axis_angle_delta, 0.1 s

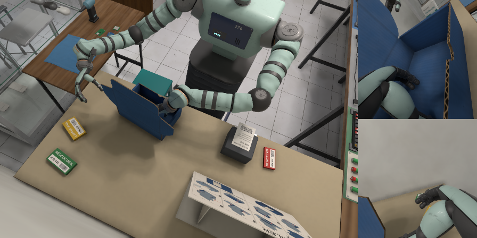R 616 -366 128, 25 87 -42, 97 -25 5, 66, tips 12 -1 104, 18 79 105, 3 78 105. L 520 -120 14, -2 -3 -100, -65 76 -1, 66, tips 12 1 104, 18 -78 105, 3 -78 104. Base. Camera 929 127 905, -45 -15 -88, -47 88 9

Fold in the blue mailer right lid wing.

right position: 1.8 0.8 -0.4; rotation: 0.71 0.41 -0.57 5.3; gripper: 6.6; thumb: 0.0 0.0 0.0; index: 0.0 0.0 0.0; middle: 0.0 0.0 0.0
left position: 0.0 0.1 -1.2; rotation: 0.08 0.99 -0.13 0.4; gripper: 6.5; thumb: 0.1 -0.2 0.0; index: 0.0 0.0 0.0; middle: 0.1 -0.1 0.1
